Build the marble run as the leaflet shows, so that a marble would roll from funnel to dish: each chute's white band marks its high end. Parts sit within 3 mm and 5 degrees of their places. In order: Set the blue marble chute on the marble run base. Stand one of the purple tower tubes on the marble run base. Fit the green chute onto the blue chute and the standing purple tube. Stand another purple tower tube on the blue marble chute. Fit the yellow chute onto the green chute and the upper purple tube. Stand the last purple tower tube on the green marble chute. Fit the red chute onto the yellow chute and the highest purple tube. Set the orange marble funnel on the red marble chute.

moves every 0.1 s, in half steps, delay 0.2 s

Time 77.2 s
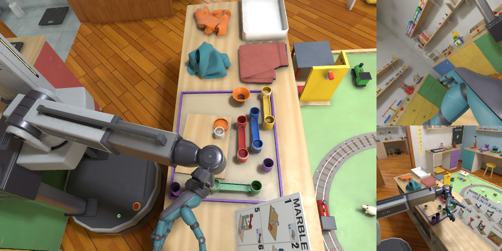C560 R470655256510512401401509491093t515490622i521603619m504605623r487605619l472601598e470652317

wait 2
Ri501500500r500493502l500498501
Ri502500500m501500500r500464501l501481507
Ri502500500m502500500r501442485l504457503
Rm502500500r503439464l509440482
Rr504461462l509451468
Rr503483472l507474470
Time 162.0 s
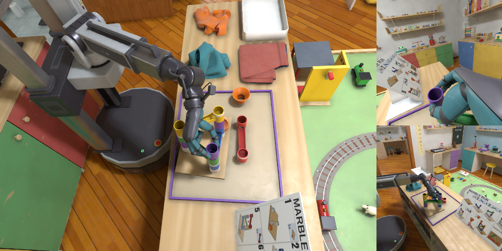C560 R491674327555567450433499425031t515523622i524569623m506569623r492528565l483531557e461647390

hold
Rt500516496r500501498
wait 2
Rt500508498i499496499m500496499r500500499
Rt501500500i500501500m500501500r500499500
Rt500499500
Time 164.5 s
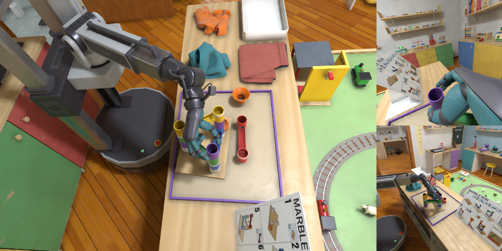C560 R491674327555567450433499425050t515515622i524580623m506580623r492531578l482532570e461647390

R517454521500502500500
R532458543
R547468566500504500500
R557478579499504502500
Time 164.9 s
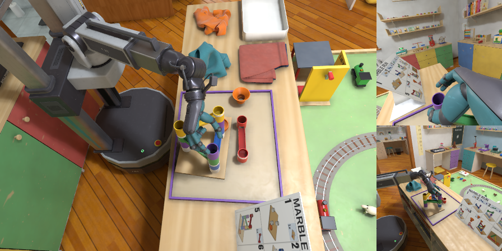C560 R493666330555567450433499426050t515515622i524580623m506580623r492531578l482532570e462641391

R559488586500504500500
R560494589500506500500
R560502589502506501500
R560510589502506501500
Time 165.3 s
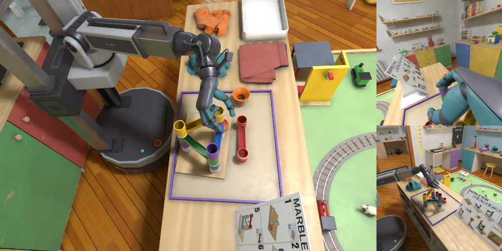C560 R504661347553567448430499428050t515515622i524580623m506580623r492531578l482532570e473636404

R554524586502508501500
R548540584502510501500
R535560569503510500500
R518582548503508500500
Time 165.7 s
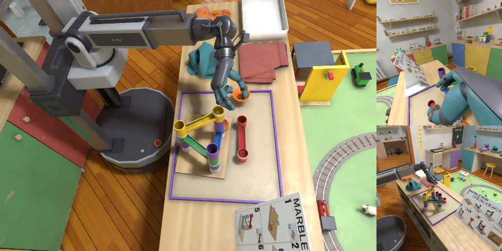C560 R516664365550567445426499432050t515515622i524580623m506580623r492531578l482532570e485637420

R504596527502506501500
R494602511502506501500
R493598502
R496588499
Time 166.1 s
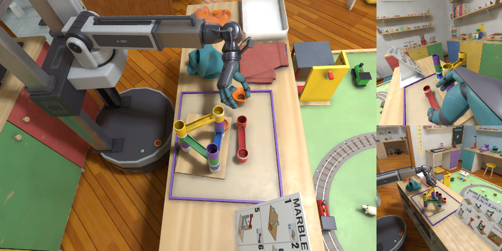C560 R519682374546567442422499437050t515515622i524580623m506580623r492531578l482532570e492651429

R497568498
R498544499
R500524500
R500510500
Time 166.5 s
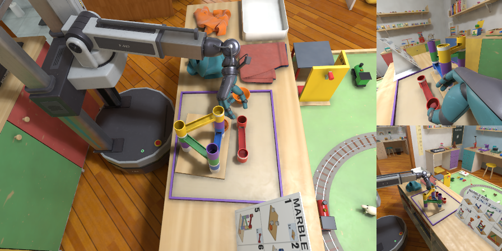C560 R518699374546568442422500438050t515515622i524580623m506580623r492531578l482532570e491666430

hold
hold
hold
hold
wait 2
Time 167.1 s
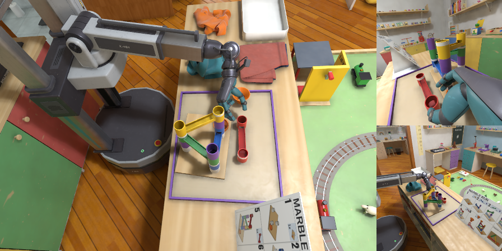C560 R517701374546568442422500438050t515515622i524580623m506580623r492531578l482532570e491668429

R508506493500502500500
R513514487
R515528481
R514536483
R509534489
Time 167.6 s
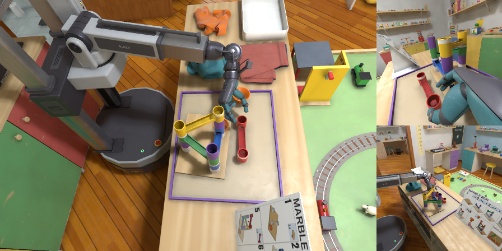C560 R519703373545568442421500438050t515515622i524580623m506580623r492531578l482532570e493670428

R502526497
R500514500
hold
hold
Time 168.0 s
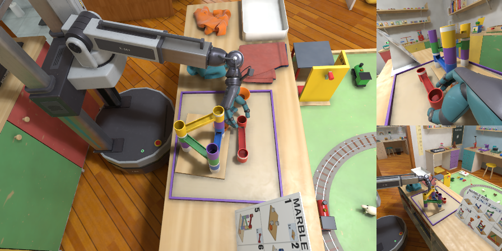C560 R520709371545568442421500438050t515515622i524580623m506580623r492531578l482532570e495676426

Rt500503500i500497500m500496500
Rt500507500i500493500m500493500
Rt500510500i500490500m500490500
Rt500510500i500489500m500489500
Ri500489500m500489500
Rt500501499i500498500m500498499
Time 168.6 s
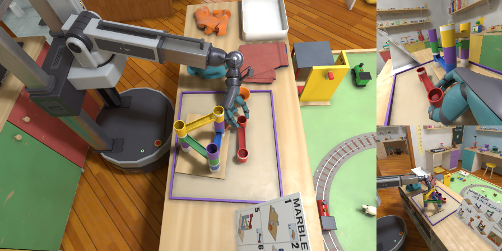C560 R520709371545568442421500438038t515520622i524573623m506573623r492531578l482532570e495676426

Rt501511497i499497499m500497498r500499497l501500498
Rt501520494i499494498m500495497r500499496l502499496
Rt502521494i499491498m499492497r500499496
Rt502521494i499488498m499488497r500499496l502499496
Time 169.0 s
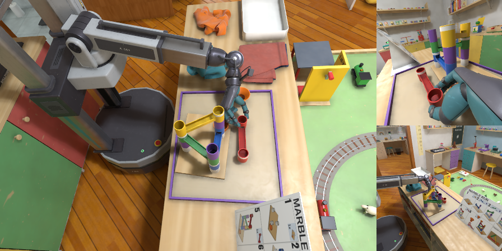C560 R520709371545568442421500438034t515521622i524570624m506569623r492531578l482532570e495676426

Rm499488496r500499496l501499496
Rr500499496l501499496
Rr500499496l501499496
R500496500r500499496l501500497
R500486500r500499496l501500497
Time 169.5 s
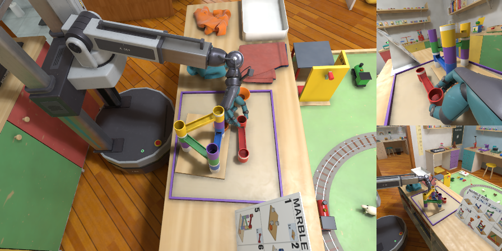C560 R520709371545568442421500438031t515523622i524569623m506569623r492530572l483530563e495676426

R501472498r500499496
R501456498r500499496l500501498
R500452500
R500462500
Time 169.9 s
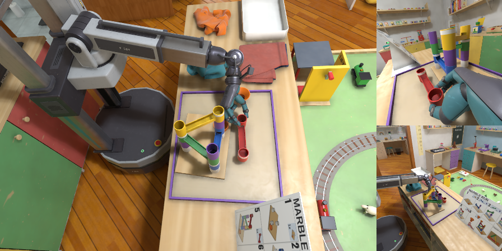C560 R520706371545568442421500438031t515522622i524569623m506569623r492528568l484530559e495673426

R503478500r500500497l500500499
hold
hold
hold
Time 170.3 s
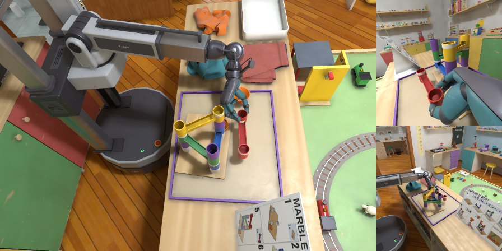C560 R520698371545568442421500438031t515522622i524569623m506569623r492528565l483531557e495666426

R500500500
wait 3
R501488498
R501472498
R500446500
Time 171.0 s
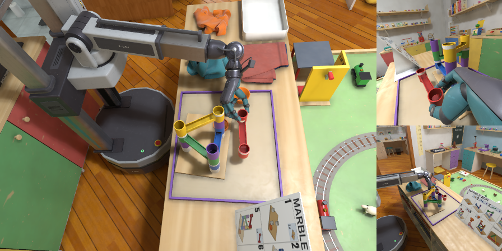C560 R520698371545568442421500438031t515522622i524569623m506569623r492528564l483531556e495666426

R500422500
R497402498
R491392495500502500500
R481390492498504499500
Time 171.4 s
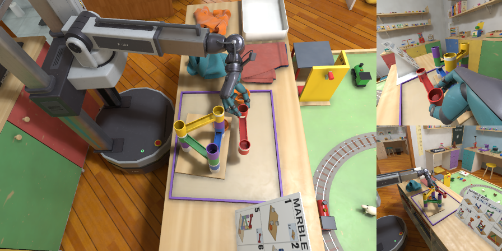C560 R520687371545568442421500438031t515522622i524569623m506569623r492528564l483531556e494657426

R470394486497506500500
R453408478496508499500t501521494i498488497m500490497r499501498
R438428471496512499500
R427464467496514499500
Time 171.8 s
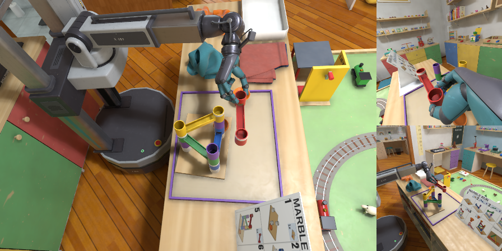C560 R516664369544568441420500440031t515522622i524569623m506569623r492528564l483531556e492638425

R431498468496512499500
R452518477498508499500
R478522490498504499500
R493516497
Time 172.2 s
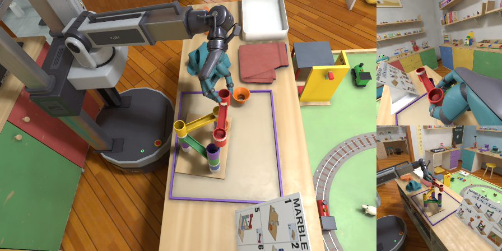C560 R501655363539566436415499447031t515522622i524568623m506569623r492528564l483531556e482631420

R498506499499502502500
hold
hold
hold
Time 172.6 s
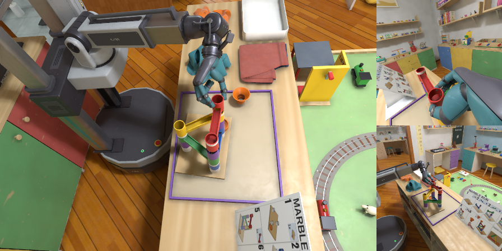C560 R498658361538565435414499449031t515522622i524568623m506569623r492528564l483531556e479634419

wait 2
R503502500503500500500
R503504500504500501500
R501508498504500501500
R501510498504500501500
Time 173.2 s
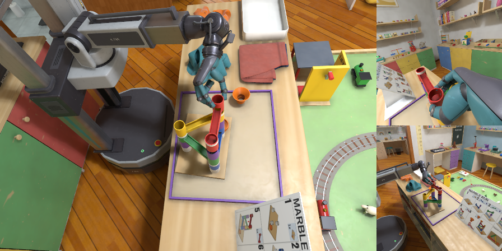C560 R498659361538566436414500449031t515522622i524568623m506569623r492528564l483531556e480634419

R501510498
R500510500
R502510501
R502510501
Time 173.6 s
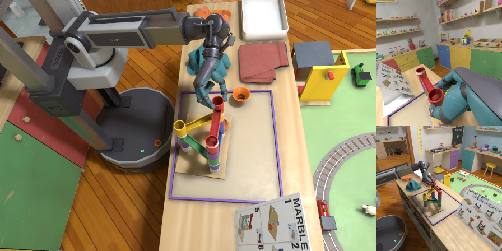C560 R498661361538568437414501449031t515522622i524568623m506569623r492528564l483531556e480634418

hold
hold
R501502498
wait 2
Rt501511498i499494499m500495499r500500499
Rt500501500i500501500m500501500r500500501
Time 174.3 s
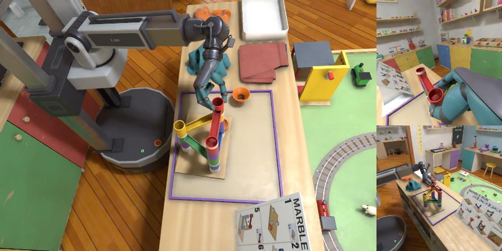C560 R498662361538568437414501449032t515522622i524568623m506569623r492528564l483531556e480636418

Rt500499500r499500500
R503502500m500501500r500500499
Rt500499500i500501500m500501500r500500499
Rm500501500
Rt500496500i500505500m500505500r500500501l500500501
Rt500493500i500509500m500509500r500501506l500500505
Rt500494500l500499507
Rt500498500r499503507l500501507
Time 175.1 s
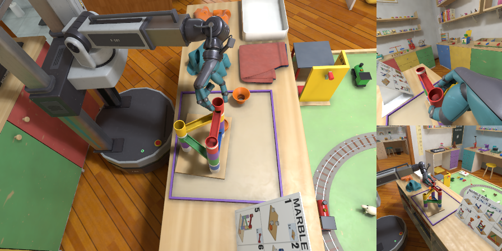C560 R498662361538568437414501449040t515518622i524573623m506573623r492528565l483530556e480636418

Rr499502507l500501505
Rr499502507
Rl500501502
Rl500501506
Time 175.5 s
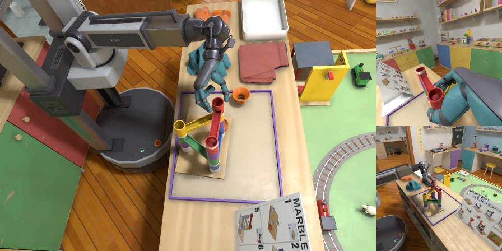C560 R498662361538568437414501449050t515515622i524579623m506580623r491531574l482531564e480636418

hold
hold
R501490498
R503476500t500499500i500502500m500502500l500501501
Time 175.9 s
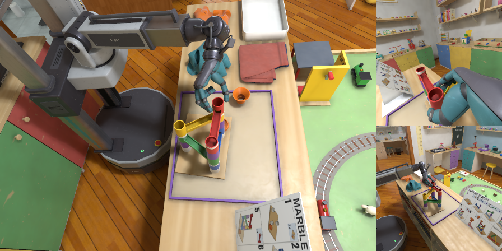C560 R498662361538568437414501449050t515515622i524579623m506580623r491532578l482532569e480636418

R503460502t500495500i500506500m500505500
R507450511t500492500i500509500m500508500
R518462532499498504500t500489499i500510499m500510499
R530482555499496507500t500489500i500510499m500511500
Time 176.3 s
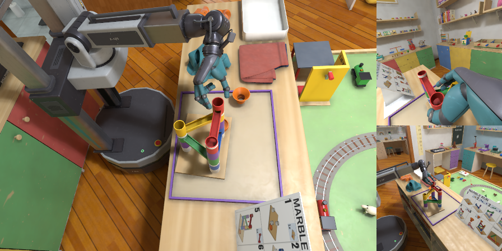C560 R498656362538568437414501449056t515512622i524583623m506583623r491532579l482532570e480632419

R541508574498494509500t500488500i500510498m500511500
R545530582498492509500t500489500i500510497m500511500
R545548582498492509500t500492500m500508500
R542558579498492509500i500504499
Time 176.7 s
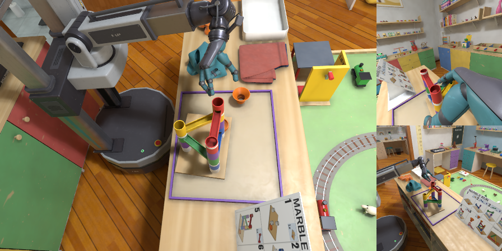C560 R505654374536569438416496446083t515498622i524596621m506597623r491532579l482532570e485629428

R539568572500494510500
R536574567500494510500
R534580560499494507500
R529586554501494506500
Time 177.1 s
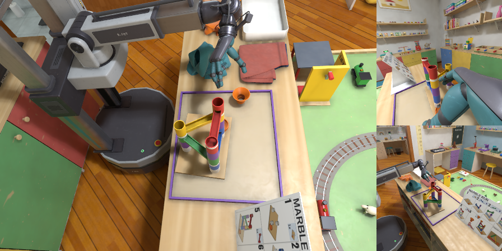C560 R514669392534571438419488442093t515492622i524601620m506603623r491532579l482532570e494643445

R525592546501496506500
R520594536
R513588523500498503500
R507576513
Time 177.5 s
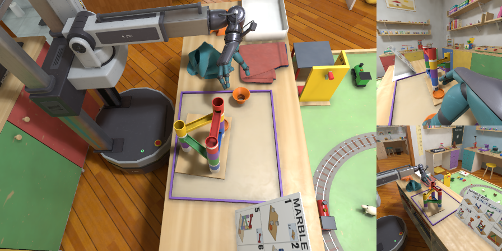C560 R519686402533571438421485440093t515492622i524601620m506603623r491532579l482532570e497655453

R504554508502498501500
R503534502
R501516498
hold
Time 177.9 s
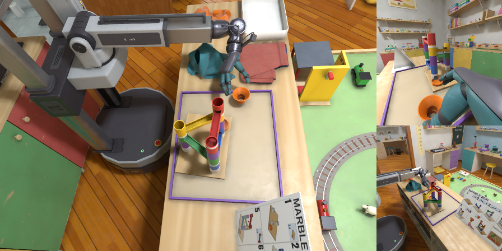C560 R521701405533572439422484439093t515492622i524601620m506603623r491532579l482532570e499670456

hold
R500500500
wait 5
R500500497
hold
hold
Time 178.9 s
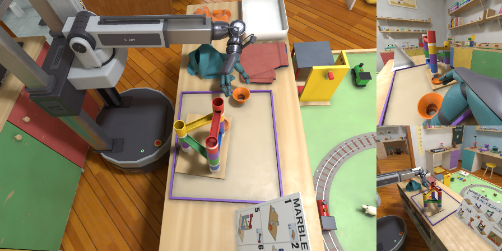C560 R521701405533572439422484439093t515492622i524601620m506603623r491532579l482532570e499671456

R501500498
hold
R502502497
R506506492
R510514488
R514526483
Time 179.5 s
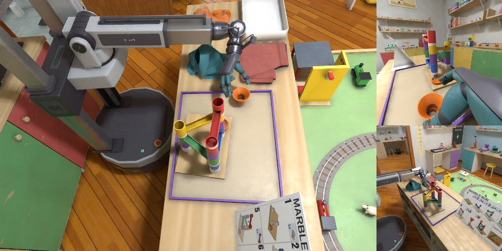C560 R521702404533572439422484439093t515492622i524601620m506603623r491532579l482532570e499671456

R514536483
R509536489
R502528497
R500516500
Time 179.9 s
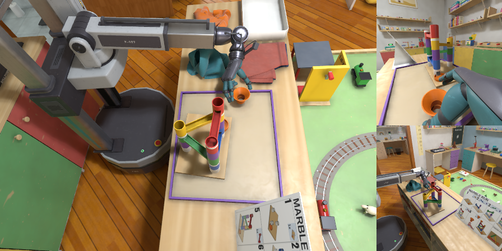C560 R523708401533572439422484439093t515492622i524601620m506603623r491532579l482532570e501675453

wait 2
Rt500501500i500499501m500499500
Rt500505500i500495502m500496500
Rt500508500i500492502m500492500
Rt500510500i500490503m500490500
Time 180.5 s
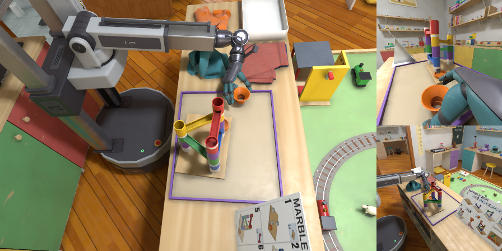C560 R523710401533572439422484439093t515492622i524601620m506603623r491532579l482532570e502678453

Rt500511500i500490502m500489500
Rt500511500i500491501m500489500
Rt500510500i500491501m500489500
Rt500508500i500490500m500489500
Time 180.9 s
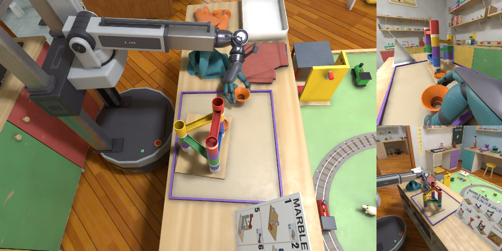C560 R523710401533572439422484439073t515503622i524590623m506592623r491532579l482532570e502678453

Rt500506500i500490500m500493500
Rt500493500i499504500m500495500
Rt500499500i499503500
Rt501506499i499500500m500496499r500499497l500500499
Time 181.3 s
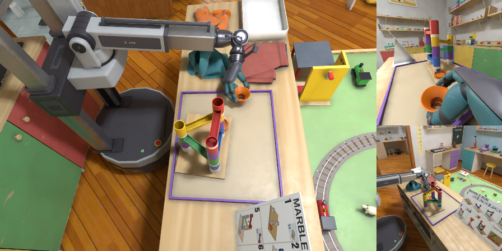C560 R523710401533572439422484439053t515511622i525580623m506579623r491532579l482532570e502678453

Rt501515498i499492500m500493498r500499496l501499496
Rt500502500i500503500m500499500r500500499l500500501
Rt500504500i500501500m500498500
Rt500509499i500497500m500496499r500499497l501500500
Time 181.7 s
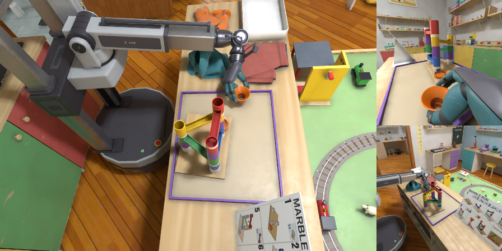C560 R523710401533572439422484439050t515513622i523583623m506575623r491531577l482532568e502678453

Rt501516497i500494500m500492498l501499496
Rl502499496
Rt501513498i499492500m500493499r500499496l502500496
Ri499490500r500499496l502500496
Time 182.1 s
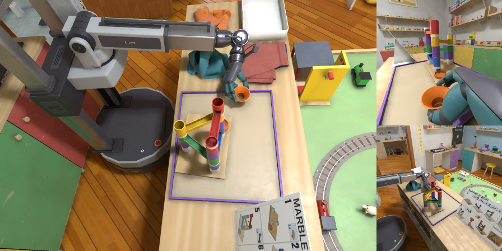C560 R523710401533572439422484439047t515516622i524584623m506573622r491531576l482531567e502678453

Rr500499496
R501498498t501513498r500499496l500499496
R501490498t501514497r500499496
R500480497
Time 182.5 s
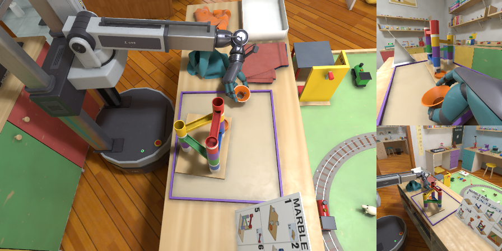C560 R523710401533572439422484439044t515517622i524583623m506570622r491529571l484531561e502678453

R498462499r500500496l500501498
R500450500r500500496
R501456498
R501472498i498492500r500500496
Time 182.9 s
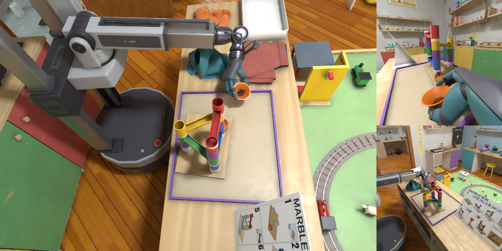C560 R523704401533572439422484439044t515517622i524583623m506570622r491529567l483531558e501674453

R501486498
hold
hold
hold
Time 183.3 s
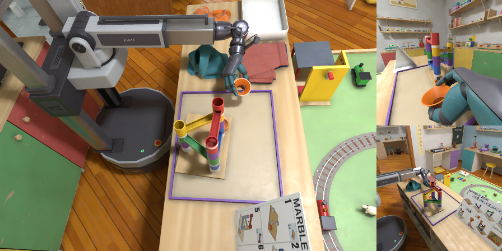C560 R523699401533572439422484439044t515517622i524583623m506570622r492529565l483531557e501669453

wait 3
R501488498
R501474498
R498452496
R496430492
R494412482497500500500
